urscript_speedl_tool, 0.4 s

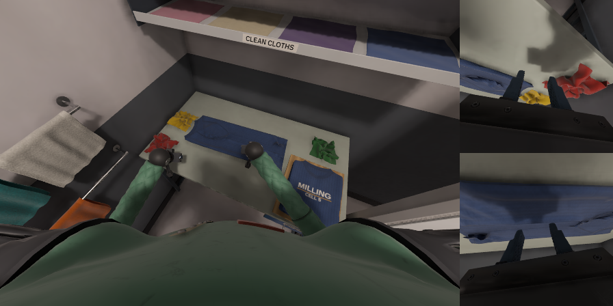R 121 775 509, 3 81 59, -100 1 5, 48. L -312 776 453, 2 85 52, -100 -1 5, 44. Base. Head 0 58. Camera 1664, 0 85 53, 100 0 0

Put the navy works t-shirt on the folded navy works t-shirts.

speedl(in_tool([0.001, 0.089, 0.002, 0.10, -0.03, 0.13]), a=5) # right
rq_move(143) # right
speedl(in_tool([-0.153, -0.050, 0.096, 0.05, 0.21, 0.13]), a=5) # left
rq_move(145) # left
set_base([0.000, 0.000, 0.000])
set_head([0.00, 0.00])
